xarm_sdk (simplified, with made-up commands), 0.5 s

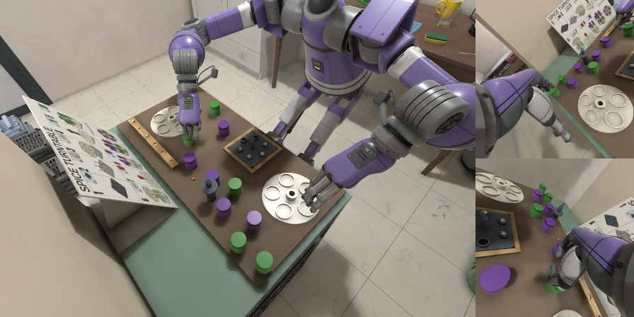R 575 -74 80, 0 0 -100, 69 73 0, 9, tips 18 29 106, 18 64 108, 6 43 74, -10 40 66. L 525 363 202, 0 0 -100, -93 38 -1, 96, tips 15 12 123, 21 -106 124, 4 -106 125, -13 -107 122. Base. Camera 845 431 652, -41 -47 -79, -73 68 -3
right.set_servo_cartesian([575.1, -73.7, 80.4, 180.0, -0.3, 136.7])
right.set_gripper_position(84)
right.move_thumb(17.6, 29.4, 106.3)
right.move_index(17.6, 64.3, 107.6)
right.move_middle(6.4, 43.4, 74.3)
right.move_ring(-9.7, 39.8, 65.5)
left.set_servo_cartesian([525.1, 362.7, 202.0, -179.7, -0.1, -112.1])
left.set_gripper_position(850)
left.move_thumb(15.1, 12.0, 123.1)
left.move_index(21.1, -105.7, 124.2)
left.move_middle(4.0, -106.2, 125.3)
left.move_ring(-12.5, -106.9, 121.6)
base.move(0.0, 0.0, 0.0)

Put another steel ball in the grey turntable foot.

right.set_servo_cartesian([643.4, -170.4, 80.4, 180.1, -0.1, 138.5])
right.set_gripper_position(81)
right.move_thumb(17.6, 29.3, 106.3)
right.move_index(17.5, 63.4, 107.6)
right.move_middle(6.4, 43.5, 74.5)
right.move_ring(-9.7, 39.8, 65.6)
left.set_servo_cartesian([525.0, 362.6, 201.9, -179.7, -0.1, -112.1])
base.move(-0.2, 0.2, 0.0)
